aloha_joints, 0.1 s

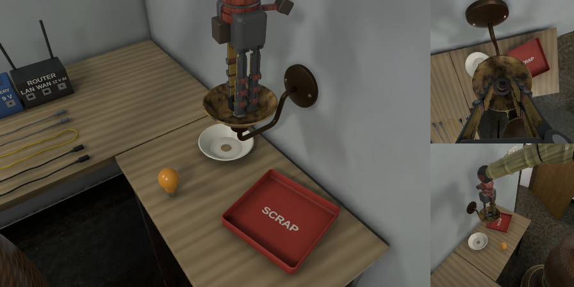R joints -22 14 39 69 1 58 -166, 620 237 264, -1 1 -100, 13 -99 -1, 42. Torso joints 258. Camera 438 -292 662, 17 71 -68, 96 -27 -5
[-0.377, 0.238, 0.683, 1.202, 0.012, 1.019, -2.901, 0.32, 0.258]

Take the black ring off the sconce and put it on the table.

[-0.371, 0.157, 0.690, 1.266, 0.011, 1.029, -2.831, 0.27, 0.258]
